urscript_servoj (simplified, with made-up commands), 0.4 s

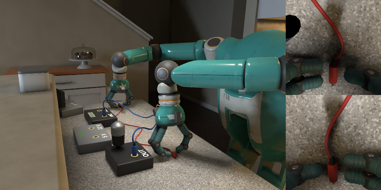R joints 64 74 -53 93 -100 94 -139, 472 -406 912, -4 -15 -99, 99 -16 -1, 26, tips 0 -22 130, 12 21 131, -12 21 131. L joints 90 37 -74 78 -98 94 -123, 529 111 916, 1 16 -99, -100 4 0, 25, tips 0 22 129, 12 -20 131, -12 -20 131. Torso joints 476. Base. Camera 902 615 1250, -47 -85 -24, -88 48 0
right: servoj([1.1248, 1.2993, -0.9332, 1.6258, -1.7370, 1.6387, -2.4173])
right: rq_move(202)
right: set_thumb([0.000, -0.022, 0.130])
right: set_index([0.012, 0.021, 0.131])
right: set_middle([-0.012, 0.021, 0.131])
left: servoj([1.5794, 0.6491, -1.2849, 1.3562, -1.7018, 1.6416, -2.1535])
left: rq_move(204)
left: set_thumb([0.000, 0.022, 0.129])
left: set_index([0.012, -0.020, 0.131])
left: set_middle([-0.012, -0.020, 0.131])
set_torso([0.476])
set_base([0.000, 0.000, 0.0000])

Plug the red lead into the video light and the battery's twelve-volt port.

right: servoj([1.1248, 1.2974, -0.9352, 1.6240, -1.7382, 1.6393, -2.4181])
right: rq_move(201)
right: set_thumb([0.000, -0.023, 0.130])
right: set_index([0.012, 0.022, 0.132])
left: servoj([1.5725, 0.6466, -1.2891, 1.3555, -1.7078, 1.6338, -2.1528])
left: set_index([0.012, -0.021, 0.131])
left: set_middle([-0.012, -0.021, 0.131])
set_base([0.000, 0.000, 0.0001])
